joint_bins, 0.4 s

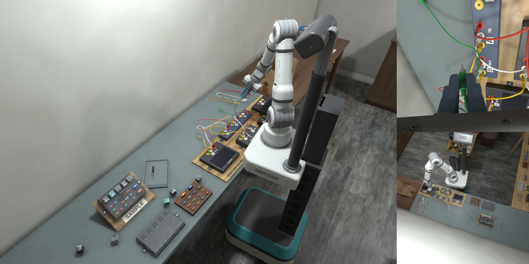R joints 54 15 135 -132 -40 3, 358 -229 250, 40 26 -88, -92 18 -36, 9. Torso joints 599. Base. Camera -178 1125 1279, 40 -61 -68, -85 -52 -4

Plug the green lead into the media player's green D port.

164 141 148 118 117 129 0 128 128 128 128
